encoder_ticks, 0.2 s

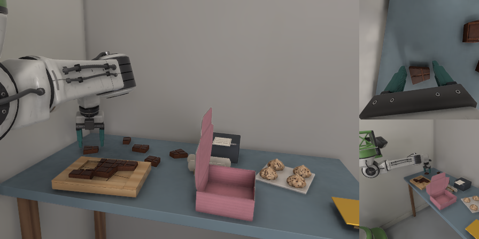R joints 12 90 -106 68 91 -66 -147, 1001 185 30, 16 8 -98, 41 -91 0, 67. Torso joints 332. Camera 65 -319 402, 95 17 -26, 18 -98 3
2182,3076,839,2826,3081,1294,378,67,332

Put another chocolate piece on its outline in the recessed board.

2182,3076,839,2827,3081,1294,379,47,332
